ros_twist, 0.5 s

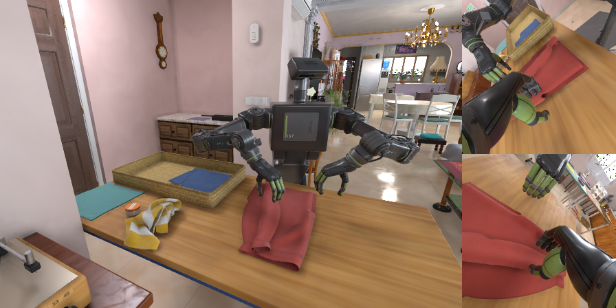R 486 -175 898, 4 -2 -100, 41 91 -1, 46, tips 15 16 125, 21 77 125, 4 77 125, -12 77 122, -27 79 109. L 456 51 907, -1 0 -100, 36 93 0, 46, tips 15 -16 124, 21 -77 125, 4 -77 125, -12 -77 121, -28 -79 109. Base. Camera 1239 -242 1295, -95 -9 -31, -9 100 -1

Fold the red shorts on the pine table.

right_twist: {linear: {x: -0.050, y: 0.033, z: -0.007}, angular: {x: 0.04, y: 0.08, z: 0.01}}
right_gripper: {position: 0.046}
right_thumb: {thumb_x: 0.000, thumb_y: 0.000, thumb_z: 0.000}
right_index: {index_x: 0.000, index_y: 0.000, index_z: 0.000}
right_middle: {middle_x: 0.000, middle_y: 0.000, middle_z: 0.000}
right_ring: {ring_x: 0.000, ring_y: 0.000, ring_z: 0.000}
right_little: {little_x: 0.000, little_y: 0.000, little_z: 0.000}
left_twist: {linear: {x: 0.055, y: 0.052, z: -0.009}, angular: {x: -0.01, y: 0.01, z: -0.02}}
left_gripper: {position: 0.046}
left_thumb: {thumb_x: 0.000, thumb_y: 0.000, thumb_z: 0.000}
left_index: {index_x: 0.000, index_y: 0.000, index_z: 0.000}
left_middle: {middle_x: 0.000, middle_y: 0.000, middle_z: 0.000}
left_ring: {ring_x: 0.000, ring_y: 0.000, ring_z: 0.000}
left_little: {little_x: 0.000, little_y: 0.000, little_z: 0.000}
cmd_vel: {linear: {x: 0.000, y: 0.000}, angular: {z: 0.000}}
